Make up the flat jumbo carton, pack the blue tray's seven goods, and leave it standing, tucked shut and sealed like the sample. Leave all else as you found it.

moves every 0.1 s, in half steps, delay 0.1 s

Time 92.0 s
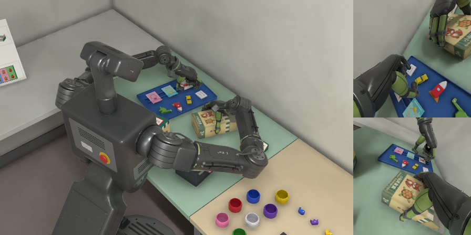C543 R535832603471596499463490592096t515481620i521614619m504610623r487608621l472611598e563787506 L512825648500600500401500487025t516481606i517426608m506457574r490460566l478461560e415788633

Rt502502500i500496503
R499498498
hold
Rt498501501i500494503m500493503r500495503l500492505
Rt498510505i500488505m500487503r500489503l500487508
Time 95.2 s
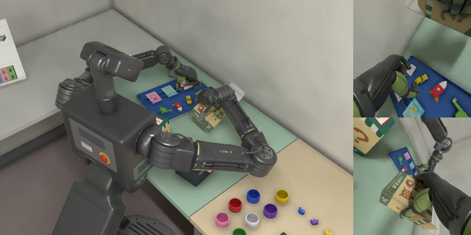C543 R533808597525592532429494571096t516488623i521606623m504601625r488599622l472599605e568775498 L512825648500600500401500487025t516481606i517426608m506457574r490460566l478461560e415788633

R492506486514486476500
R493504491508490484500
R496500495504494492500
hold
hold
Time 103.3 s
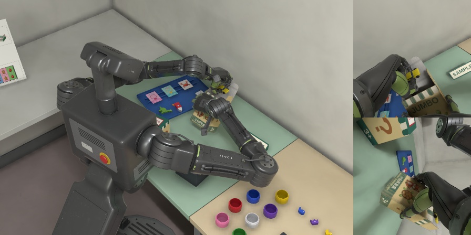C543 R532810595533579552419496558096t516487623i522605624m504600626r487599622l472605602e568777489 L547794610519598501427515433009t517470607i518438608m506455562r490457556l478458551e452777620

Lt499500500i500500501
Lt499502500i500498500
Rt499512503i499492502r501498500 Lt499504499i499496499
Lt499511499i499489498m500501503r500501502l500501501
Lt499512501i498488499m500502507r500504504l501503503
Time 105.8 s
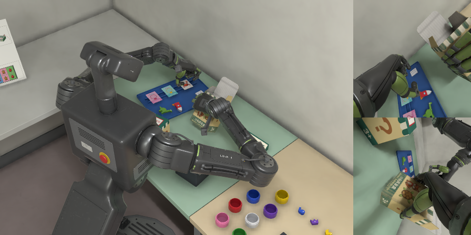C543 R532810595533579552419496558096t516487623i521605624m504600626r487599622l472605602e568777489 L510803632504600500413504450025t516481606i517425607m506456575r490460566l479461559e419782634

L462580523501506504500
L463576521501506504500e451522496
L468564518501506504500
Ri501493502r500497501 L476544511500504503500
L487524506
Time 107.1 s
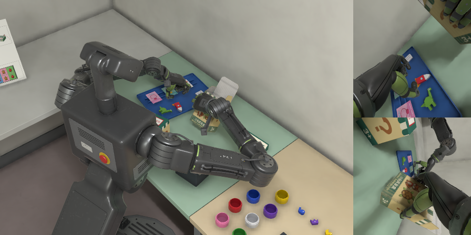C543 R532810595533579552419496558096t516488623i522605624m504600626r487599622l472605602e568777489 L499825638500600500410500456025t516481606i517425607m506456575r490460566l479461559e403791632

L499546498
L499558498500498500500
L499556498
L499546498
L497534500
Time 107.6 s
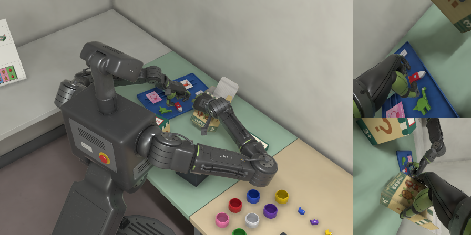C543 R532810595533579552419496558096t516488623i522605624m504600626r487599622l472605602e568777489 L499838637500600500411500455025t516481606i517425607m506456575r490460566l479461559e402796630

L497524500
L499516498
hold
L499500498
hold
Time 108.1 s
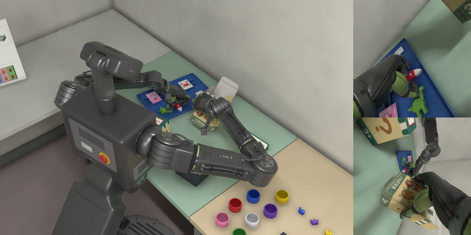C543 R532810595533579552419496558096t516488623i522605624m504600626r487599622l472605602e568777489 L499843638500600500411500455025t516481606i517425607m506456575r490460566l479461559e402798628

hold
Lt500496500i500505501
L499500498
hold
L499502498i501505500
Li501505500
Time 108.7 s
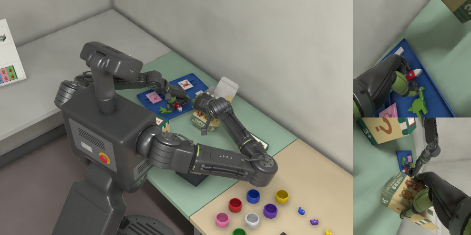C543 R532810595533579552419496558096t516488623i522605624m504600626r487599622l472605602e568777489 L499843638500600500411500455019t516477607i517430608m506456575r490460566l479461559e402798628

Lt501497500i501505500
Lt501496500i500505500
Lt501496500i500505500
Lt500496500i500504500
Lt500496500i500504500
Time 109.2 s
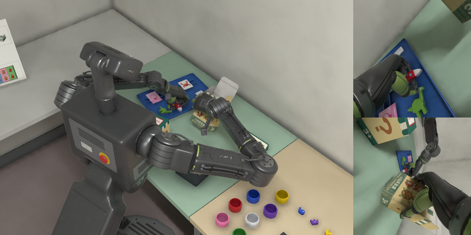C543 R532810595533579552419496558096t516488623i522605624m504600626r487599622l472605602e568777489 L499843637500600500411500455013t517474606i518436607m506456574r490460566l479461559e402798628

Lt500500499i500501500
Lt500498499i500503499m500500498r500500498l500500499
Lt501496498i501505497m500500497r500500497l500500497
Lm500500497
Lt500495498i501507498m500500497r500500497l501500497
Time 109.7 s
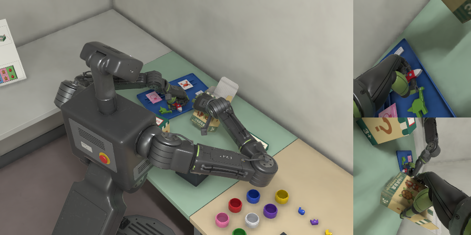C543 R532810595533579552419496558096t516488623i522605624m504600626r487599622l472605602e568777489 L500843638500600500411500455009t517472606i518438607m506456573r490460564l479461558e402799628

Lm500500497r500500497
Lm500500497l501499498
Lm500500497r500500497l500500498
L497500500
Lm500500497r500499497l500500498
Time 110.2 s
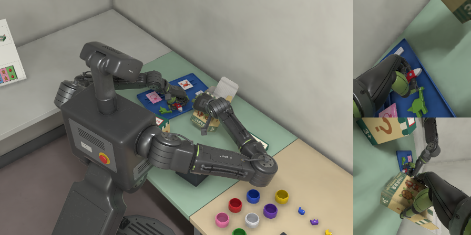C543 R532810595533579552419496558096t516488623i522605624m504600626r487599622l472605602e568777489 L499843637500600500411500455009t518471607i518438608m506456568r490460560l479460554e402798628

hold
Lm500500497l500499498
Lm500499498r499499498
L497498500
L497492500
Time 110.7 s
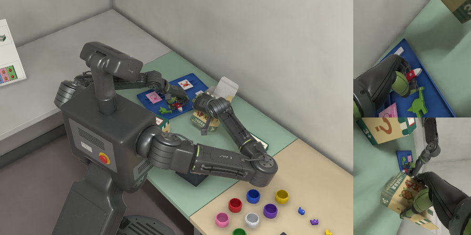C543 R532810595533579552419496558096t516488623i522605624m504600626r487599622l472605602e568777489 L499843637500600500411500455009t518471607i518438608m506456564r490459557l479460552e401798628

L497484500m500499499r500498499l500499500
L500474500
L502470499
L503468498
Ri499492502m501494500 L506458495
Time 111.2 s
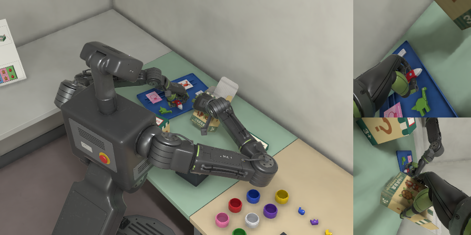C543 R532810595533579552419496558096t516488623i522605624m504600626r487599622l472605602e568777489 L500838637500600500411500455009t518470607i518438608m506455563r490457556l478459551e402797629

L511438491499498498500
L517422486500496497500
L525414483500496497500
L534408478499494496500
L540406473499492496500
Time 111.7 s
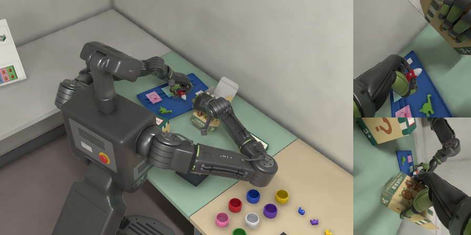C543 R532810595533579552419496558096t516487623i521605624m504600626r487599622l472605602e568777489 L505820635502600500412502453009t518470607i518438608m506455563r490457556l478459551e408792631

L545404472501492494500e565458508
L545404472501494494500
L543404471498494494500
L543404471498492494500
L546410471501492494500
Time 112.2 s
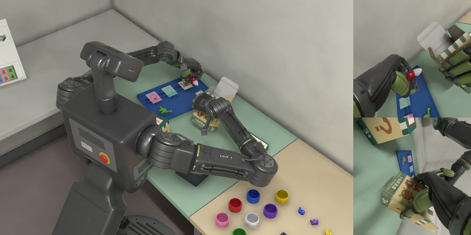C543 R532810595533579552419496558096t516487623i521605624m504600626r487599622l472605602e568777489 L518794627507600499416506447009t518470607i518438608m506455563r490457556l478459551e425781633

L551422467502492493500
L557446463501490492500t499496498i502508496
L568472457500488490500
L572496456500486490500
L572508456500488490500e559494461
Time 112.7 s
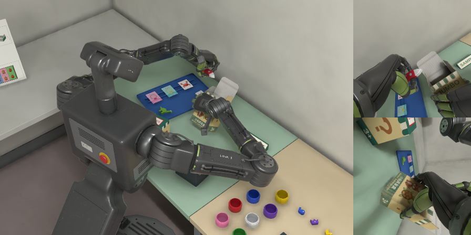C543 R532810595533579552419496558096t516487623i521605624m504600626r487599622l472605602e568777489 L534780618514599501422512439009t517470607i519438608m506455563r490457556l478459551e443771628

L557520463498490491500
L536532474499492493500
L516542485
L502544493
L495538497
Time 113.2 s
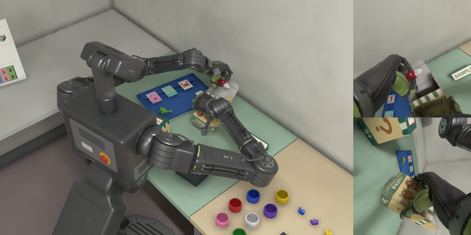C543 R532810595533579552419496558096t516487623i521605624m504600626r487599622l472605602e568777489 L546788611519598502427515433009t517470607i519438608m506455563r490457556l478459551e453773620

L494528499
L496516498
hold
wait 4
L496498501
hold
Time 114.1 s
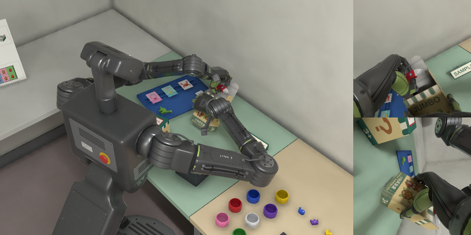C543 R532810595533579552419496558096t516487623i521605624m504600626r487599622l472605602e568777489 L546794611519598502427515433009t517470607i519438608m506455563r490457556l478459551e452778620

hold
hold
L497496500t500498499i500504498
Lt500501500i500501500
Lt500502500i500498500
Lt500505500i500496500
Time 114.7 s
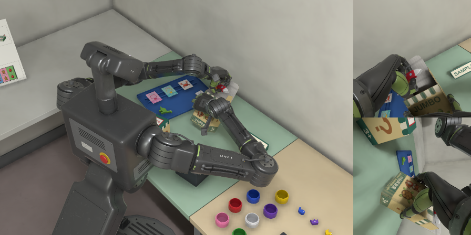C543 R532810595533579552419496558096t516487623i521605624m504600626r487599622l472605602e568777489 L546794611519598502427515433010t517471607i518438609m506455563r490457556l478459551e452778620

Lt499510499i499488499m500501503r500501502l500500502
Lt498511500i498485499m500501506r500503503l500501504
Lt499508500i498490499r500501505l500501503
Ri501493502m499494500 Lm500500506r500501503l501501505
Lm500500505l501501504
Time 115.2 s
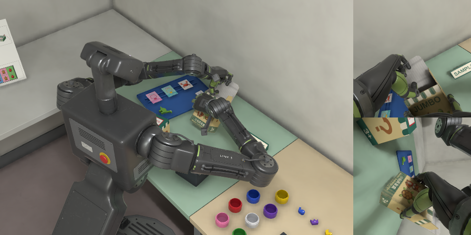C543 R532810595533579552419496558096t516487623i521605624m504600626r487599622l472605602e568777489 L546794611519598502427515433028t516482607i517423608m506456568r490459559l478460554e452778620

Lm500501505r500499504l501501504
Lr500499504l500500502
L497496500l500500501
L497490500r500501501
L497480500r500501501
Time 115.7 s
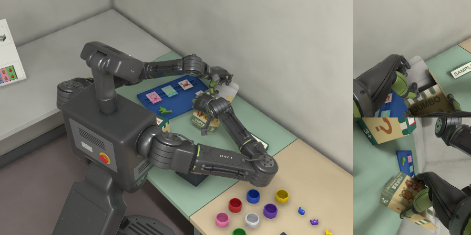C543 R532810595533579552419496558096t516488623i522605624m504600626r487599622l472605602e568777489 L546794611519598502427515433029t516484607i516423607m506457574r490458564l478461559e452778620

L494464502
L489448506r500501501
L472450512500500503500e490472516
L445464521e471482528
L420486528499498506500e449496538
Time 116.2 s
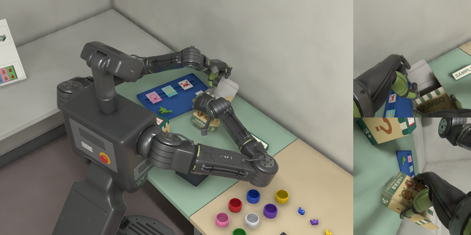C543 R532810595533579552419496558096t516488623i522605624m504600626r487599622l472605602e568777489 L543784612518598502427515433029t516484607i516423607m506457574r490460566l478461559e452773622

L402500531499498508500e430488547
L396506533499500511500e420490548
L394510533499500511500e419502539
L401520530497500510500e417516530
L413532528499500508500
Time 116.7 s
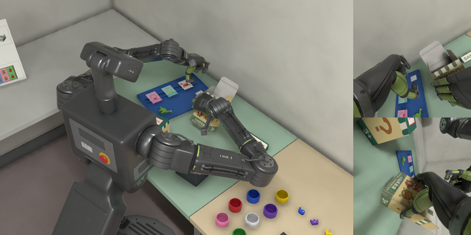C543 R532810595533579552419496558096t516488623i522605624m504600626r487599622l472605602e568777489 L518784620511599501427509433029t516484607i516423607m506457574r490460566l478461559e433772633

L426550526499500508500
L439564520
L447574517499498506500
L448576515499498506500
L450576514499500506500
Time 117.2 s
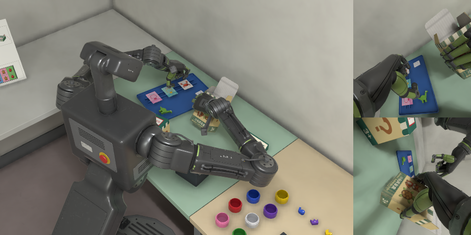C543 R532810595533579552419496558096t516488623i522605624m504600626r487599622l472605602e568777489 L499799626506600500427504432029t516484607i516423607m506457574r490460566l478461559e413780636

L450576514
Rt500512503i499493502 L450574514500500503500
L453572514498498504500
L462560513
L472542510500500503500
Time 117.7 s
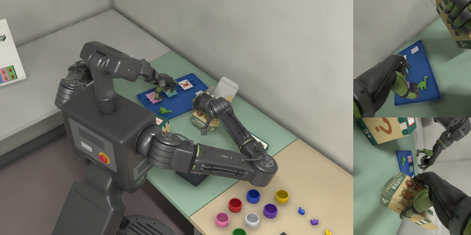C543 R532810595533579552419496558096t516488623i521605624m504600626r487599622l472605602e568777489 L486819630502600500427501432029t516484607i516423607m506457574r490460566l478461559e395788633

L482522504
L493506501501500502500
hold
hold
hold
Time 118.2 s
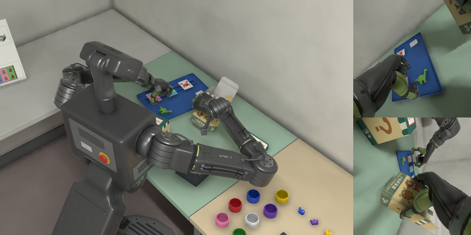C543 R532810595533579552419496558096t516488623i521605624m503600626r487599622l472605602e568777489 L482825631500600500427500432029t516484607i516423607m506457574r490460566l478461559e390790631

hold
hold
L500500497
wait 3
Rt498512503m501494500 L499520498500506500500
L500544497502512499500
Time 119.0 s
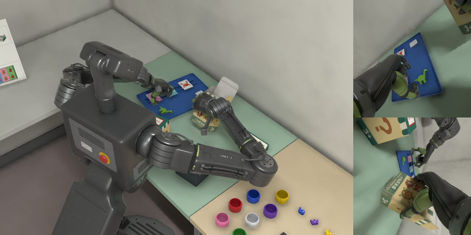C543 R532810595533579552419496558096t516488623i521605624m503600626r487599622l472605602e568777489 L482826631500600500427500432029t516484607i516423607m506457574r490460566l478461559e390790631

L499556498502512499500
L499556498500508500500
L499546498
L500536497
L499524498
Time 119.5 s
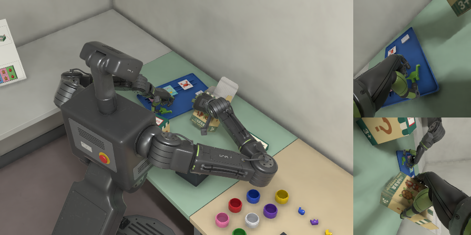C543 R532810595533579552419496558096t515487623i521606624m504601626r487599622l472605602e568777489 L482840631500600500422500438029t516484607i516423607m506457574r490460566l478461559e388795628

L499514498
L499508498
Lt500499500
hold
hold
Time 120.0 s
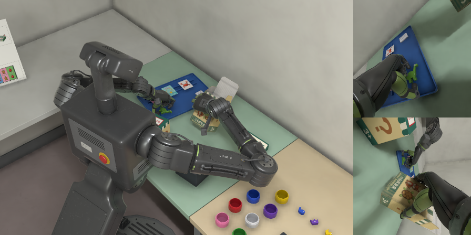C543 R532810595533579552419496558096t515487623i521606624m504601626r487599622l472605602e568777489 L483842631499600500422499438030t516484607i516423607m506457574r490460566l478461559e388796627

Rt500512503i500492502 Lt501495499i501505500
L494504499t501494499
L496500498
L496498498i500504501
Li500504500
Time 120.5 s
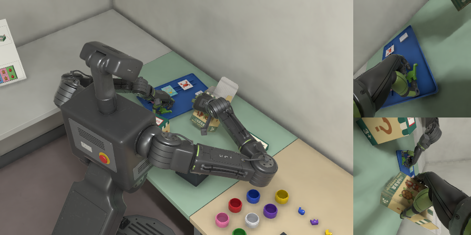C543 R532810595533579552419496558096t515488623i521605624m504601626r487599622l472605602e568777489 L482843631500600500422500438021t517478606i517427607m506457574r490460566l478461559e388796627

Lt500499500i500505500
Lt500497500i500505500
L499498498i500504500
Lt500497500i500504500
Lt500500499i500501500
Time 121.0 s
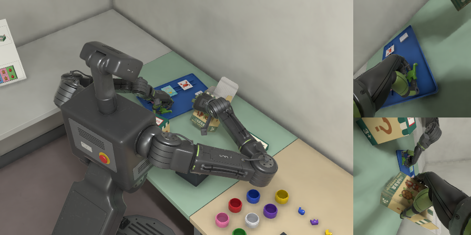C543 R532810595533579552419496558096t515488623i521605624m504601626r487599622l472605602e568777489 L482843631500600500422500438016t517475606i517433607m506457574r490460566l478461559e387796627

L499500498t500498499i500503499m500500498r500500498l501500499
Lt501495499i501505498m500500497r500500497l501500497
Lm500500497
Lt500494498i501507498m500500497r500500497l501500497
Lm500500497r500500497
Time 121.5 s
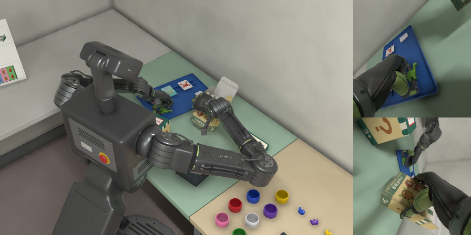C543 R532810595533579552419496558096t515488623i521605624m504601626r487599622l472605602e568777489 L482843631500600500422500438015t518475606i517434607m506457571r490460563l479461557e387796627

Lm500500497l500500498
Lm500500497r500500497l500500498
hold
Lm500500497r500499497l500499498
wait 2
L499494498m500499498r499499499l500499499
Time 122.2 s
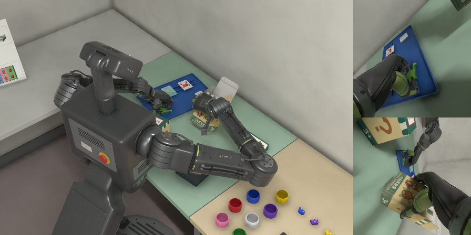C543 R532810595533579552419496558096t515488623i521605624m504601626r487599622l472605602e568777489 L482843631500600500422500438015t518474607i517433608m506457565r490460558l479460553e387796627

L499488498
L500478500
L500472500m500499499r500499499l500499499
L502468499
L506464495
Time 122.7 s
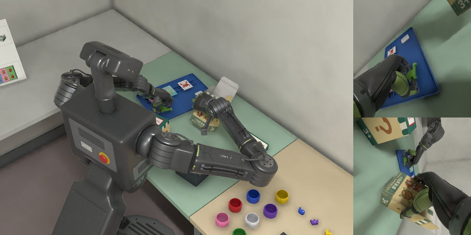C543 R532810595533579552419496558096t515488623i521605624m504601626r487599622l472605602e568777489 L482839631500600500422500438015t518474607i517433608m506455563r490459557l478459552e388795628

L514446492500500497500
L524426491
Rt501512503m499494500 L534412488500500497500
L545408482499500496500
L555402479501498494500e576468519
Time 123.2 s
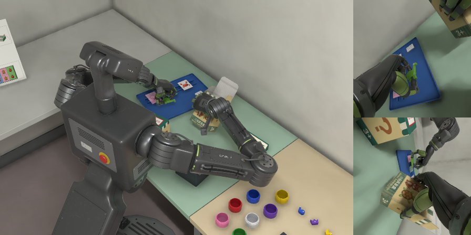C543 R532810595533579552419496558096t516488623i521605624m504601626r487599622l472605602e568777489 L488823629502600500422501438015t518474607i517433608m506455563r490458556l478458551e395791631

L561402477501498494500
L563402476501498494500
L563402476501498494500
L563402476501498494500
L564404478501498494500
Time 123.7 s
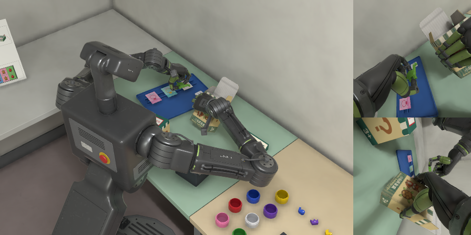C543 R532810595533579552419496558096t517488623i521605624m503601625r487599622l472605602e568777489 L504798624507600500423505436015t518474607i517433608m506455563r490458556l478458551e418782635

L569418474499498493500
Rt498511503i501492503m500494501 L574438472501498492500
L583468470501498492500e574468472
L592490468501498489500
L595506468501498489500
